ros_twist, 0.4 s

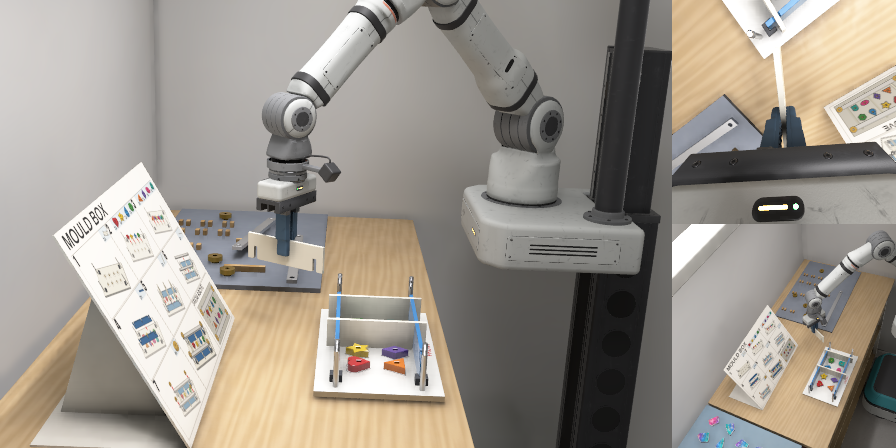R 526 362 119, 0 0 -100, 50 87 0, 5. Base. Camera 431 1720 537, 1 -96 -27, -100 -2 4

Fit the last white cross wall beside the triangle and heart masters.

twist: {linear: {x: -0.123, y: 0.210, z: -0.002}, angular: {x: -0.02, y: -0.01, z: 0.56}}
gripper: {position: 0.000}
cmd_vel: {linear: {x: 0.000, y: 0.000}, angular: {z: 0.000}}
